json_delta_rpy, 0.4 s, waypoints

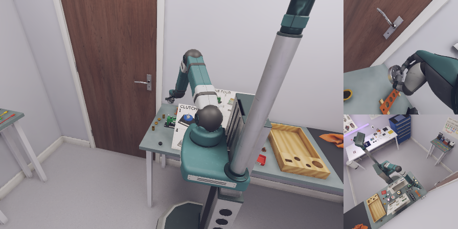R 314 -631 136, 10 -33 -94, 37 -87 34, 6, tips 18 31 107, 18 61 108, 7 45 63. Base. Camera 133 655 859, 11 -83 -55, -98 -17 6

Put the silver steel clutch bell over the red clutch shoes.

{"arm": {"position": {"x": -33.2, "y": 80.4, "z": 105.2}, "rotation": {"roll": 0.9, "pitch": -2.1, "yaw": -2.0}, "grip": 0.00, "thumb": {"thumb_x": 0.5, "thumb_y": 6.4, "thumb_z": -3.6}, "index": {"index_x": 1.7, "index_y": -9.0, "index_z": -4.4}, "middle": {"middle_x": 0.0, "middle_y": 0.1, "middle_z": -0.1}}, "base": {"forward": -0.7, "left": 0.0, "turn_left": -0.1}}
